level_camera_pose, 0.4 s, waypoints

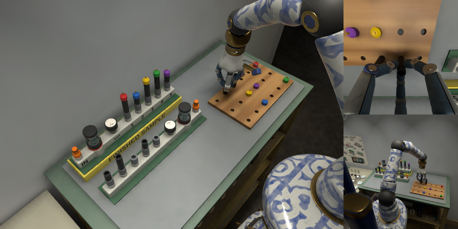R 190 704 718, -1 100 1, -96 -1 -30, 12, tips 0 -13 146, 13 8 146, -13 7 146. Base. Camera 770, -1 77 64, 100 1 0
R548676429499600501404499470012t500500500i500500500m500500500 B500500500

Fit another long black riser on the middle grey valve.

R546669427499600501404499470000t500514492i481489488m519490488
